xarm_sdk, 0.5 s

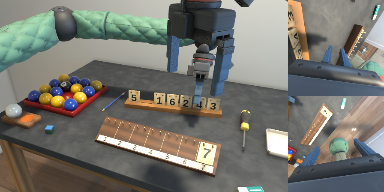R 638 -68 1142, 0 0 -100, 0 -100 0, 110. L 860 127 930, -33 -27 -91, -66 -62 42, 24. Camera 353 -362 1316, 46 75 -48, 85 -52 0
right.set_servo_cartesian([638.4, -68.1, 1142.1, 179.9, 0.2, -0.1])
right.set_gripper_position(850)
left.set_servo_cartesian([860.1, 127.0, 930.5, 154.9, 1.3, -47.7])
left.set_gripper_position(189)

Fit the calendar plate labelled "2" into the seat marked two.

right.set_servo_cartesian([637.9, -67.4, 1142.3, 179.9, 0.1, -0.1])
left.set_servo_cartesian([902.3, 221.1, 921.6, 174.7, 0.2, -43.3])
